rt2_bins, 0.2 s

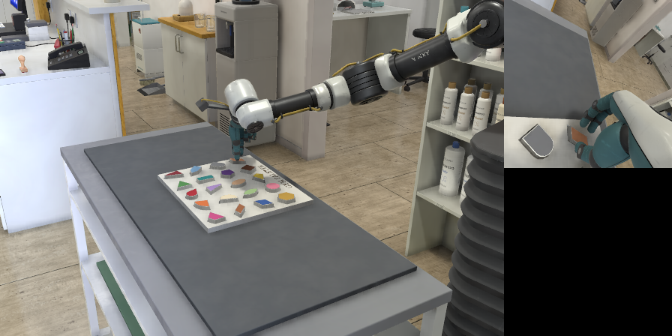R 254 -743 853, 0 0 -100, -69 -73 0, 21, tips 16 29 124, 23 64 125, 6 64 125, -10 43 55, -22 42 51. Base. Camera 1160 301 1426, -62 -67 -41, -74 68 0

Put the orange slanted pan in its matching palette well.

0 129 128 148 128 128 128 137 128 123 128 128 133 128 128 133 128 128 126 132 128 126 132 128 128 128
